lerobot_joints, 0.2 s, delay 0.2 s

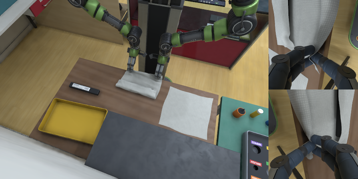R joints -89 -32 95 2 -63 91, 167 -105 31, 62 -3 -78, 78 -3 62, 0, tips 0 -5 146, 12 4 147, -12 4 148. L joints -86 -30 95 2 -64 82, 174 79 31, 62 -3 -78, -78 3 -62, 0, tips 0 5 146, 12 -5 147, -12 -5 148. Torso joints 833. Base. Camera 763 120 902, -45 -16 -88, -29 96 -2
{"right_j1.pos": -88.7, "right_j2.pos": -32.3, "right_j3.pos": 95.3, "right_j4.pos": 1.6, "right_j5.pos": -63.0, "right_j6.pos": 90.5, "right_grip.pos": 0, "right_thumb_x.pos": 0.0, "right_thumb_y.pos": -5.2, "right_thumb_z.pos": 146.0, "right_index_x.pos": 11.5, "right_index_y.pos": 4.4, "right_index_z.pos": 147.2, "right_middle_x.pos": -11.5, "right_middle_y.pos": 3.7, "right_middle_z.pos": 147.9, "left_j1.pos": -85.7, "left_j2.pos": -30.1, "left_j3.pos": 94.5, "left_j4.pos": 1.8, "left_j5.pos": -64.4, "left_j6.pos": 82.2, "left_grip.pos": 0, "left_thumb_x.pos": 0.0, "left_thumb_y.pos": 4.5, "left_thumb_z.pos": 145.9, "left_index_x.pos": 11.5, "left_index_y.pos": -5.4, "left_index_z.pos": 147.1, "left_middle_x.pos": -11.5, "left_middle_y.pos": -4.7, "left_middle_z.pos": 147.9, "t1.pos": 833.4, "forward.pos": 0.0, "left.pos": 0.0, "turn_left.pos": 0.0}

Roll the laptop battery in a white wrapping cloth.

{"right_j1.pos": -77.1, "right_j2.pos": -33.5, "right_j3.pos": 99.8, "right_j4.pos": 4.7, "right_j5.pos": -67.3, "right_j6.pos": 77.8, "right_grip.pos": 0, "right_thumb_x.pos": 0.0, "right_thumb_y.pos": 18.2, "right_thumb_z.pos": 132.4, "right_index_x.pos": 11.5, "right_index_y.pos": -13.7, "right_index_z.pos": 137.3, "right_middle_x.pos": -11.5, "right_middle_y.pos": -16.9, "right_middle_z.pos": 137.2, "left_j1.pos": -76.5, "left_j2.pos": -31.1, "left_j3.pos": 98.8, "left_j4.pos": 4.6, "left_j5.pos": -68.7, "left_j6.pos": 72.1, "left_grip.pos": 0, "left_thumb_x.pos": 0.0, "left_thumb_y.pos": -18.8, "left_thumb_z.pos": 132.2, "left_index_x.pos": 11.5, "left_index_y.pos": 13.0, "left_index_z.pos": 137.7, "left_middle_x.pos": -11.5, "left_middle_y.pos": 15.9, "left_middle_z.pos": 137.1, "t1.pos": 833.4, "forward.pos": 0.0, "left.pos": 0.0, "turn_left.pos": 0.0}
